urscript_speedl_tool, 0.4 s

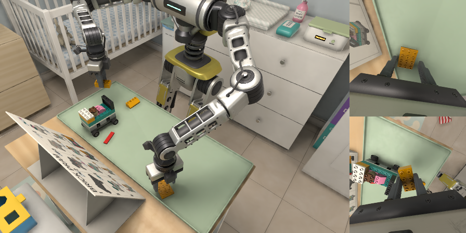R -282 635 824, 1 100 1, 8 -1 100, 31. L -4 748 414, 0 100 0, 87 0 49, 56. Base. Camera 787, 3 71 70, 100 -4 0

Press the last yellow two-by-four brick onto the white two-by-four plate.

speedl(in_tool([0.030, -0.167, -0.031, 0.00, 0.01, 0.67]), a=5) # right
rq_move(206) # right
speedl(in_tool([0.000, 0.000, 0.000, 0.00, 0.00, 0.00]), a=5) # left
rq_move(126) # left
set_base([0.000, 0.000, 0.000])
